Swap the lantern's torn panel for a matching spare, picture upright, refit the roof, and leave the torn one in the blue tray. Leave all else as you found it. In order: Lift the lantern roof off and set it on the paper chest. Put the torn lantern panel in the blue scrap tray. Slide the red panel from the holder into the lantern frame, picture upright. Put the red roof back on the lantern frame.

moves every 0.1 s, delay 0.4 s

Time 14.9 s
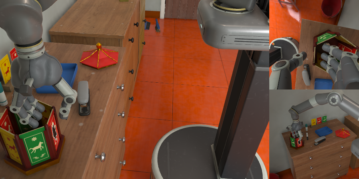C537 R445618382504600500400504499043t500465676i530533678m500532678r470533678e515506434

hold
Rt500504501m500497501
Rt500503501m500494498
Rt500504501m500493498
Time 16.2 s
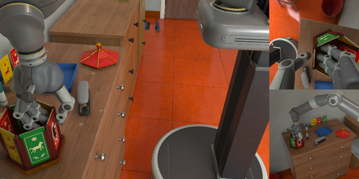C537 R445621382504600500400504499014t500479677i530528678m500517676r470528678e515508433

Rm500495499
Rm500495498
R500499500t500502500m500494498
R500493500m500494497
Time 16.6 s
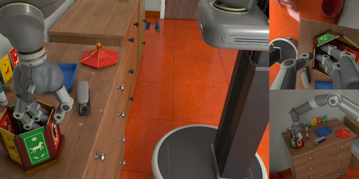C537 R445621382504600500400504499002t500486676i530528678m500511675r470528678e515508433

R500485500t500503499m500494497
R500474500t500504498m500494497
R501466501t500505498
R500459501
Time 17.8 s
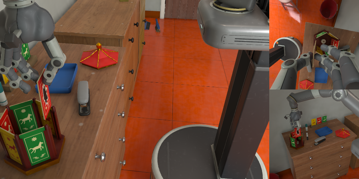C537 R445586383503600500400503500000t500487676i530528678m500509674r470528678e522495437

R493511535502517506500
R494513535502517506500
R494513535503516506500
R494514534503516506500
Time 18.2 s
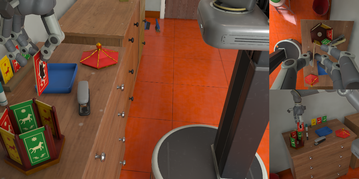C537 R443578394496600500402496518000t500487676i530528678m500509674r470528678e527487443

R493514534503517506500
R493513534504517506500
R493513534505516506500
R493514534505516505500
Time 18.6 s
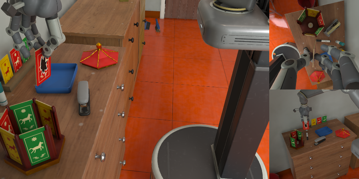C537 R440584410488599506410487543000t500487676i530528678m500509674r470528678e531481446

R493514534505517505500
R493513534505517505500
R493513534505516505500
R493514535506516504500
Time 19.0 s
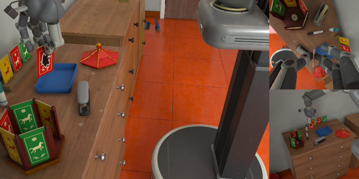C537 R436590425482597515426476563000t500487676i530528678m500509674r470528678e533480446

R492514534506517503500
R492514533506517503500
R492514534507516503500
R492513534507516503500
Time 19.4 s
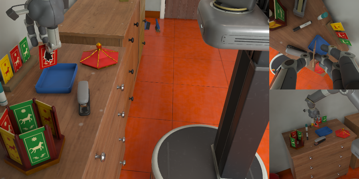C537 R433596441481594527446467578000t500487676i530528678m500509674r470528678e531483443

R492513534507516502500
R492514534507516502500
R492517534506516502500
R493524529505514501500
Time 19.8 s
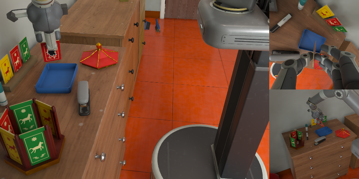C537 R430602456485590540469457585000t500487676i530528678m500509674r470528678e526490439

R495530523505511500500
R497527513503506500500
R499520505
R500509501500500501500
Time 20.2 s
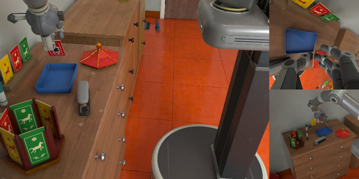C537 R426609471495586551492449585000t500487676i530528678m500509674r470528678e518501436

hold
R500500499500500500500
hold
hold
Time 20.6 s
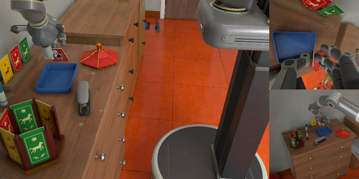C537 R425620476499584554499446584000t500487676i530528678m500509674r470528678e511511436

R499508499
R499517498
R499524496499500500500
R499526493497500500500
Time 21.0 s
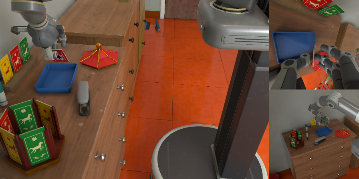C537 R425620476499584555499445584000t500487676i530528678m500509674r470528678e511512435

R501524490493500500500
R501520488490500501500
R501517490491500500500
R500514493493500500500
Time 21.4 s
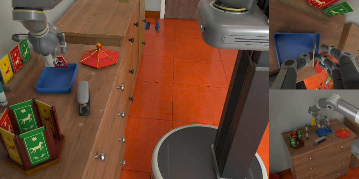C537 R425628475499584554499446584000t500487676i530528678m500509674r470528678e509516435

R500508496
hold
R500500500499500500500
hold
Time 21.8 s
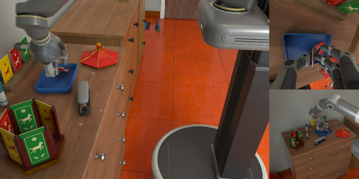C537 R425637470500590543499457590000t500487676i530528678m500509674r470528678e506518438

R500500500t500501500m500497499
Rt500501500m500499500
R500500499t500499500i500501500m500501500r500501500
R500500499t500498499i500503500m500502500r500503500
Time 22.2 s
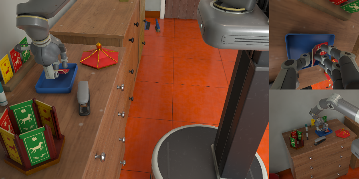C537 R425639469499591541499459591000t500487676i530528678m500509674r470528678e506518439

R500500499t500497499i500504500m500503500r500504500
R500500498t500496499i500505500m500505500r500505500
R500499497t500480499i500512500m500517502r500512500
R500493494t500476499i500510500m500521503r500510500
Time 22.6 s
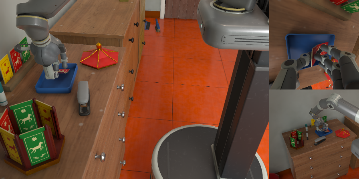C537 R425639469499591541499459591001t500485677i530528678m500510674r470528678e506518439

R500485493500499500500t500484500i500506500r500505500
R498472496500497500500t500494500i500499500m500509502r500499500
R495462501499495500500i500495500r500495500
R491463505498490500500i500494500r500494500
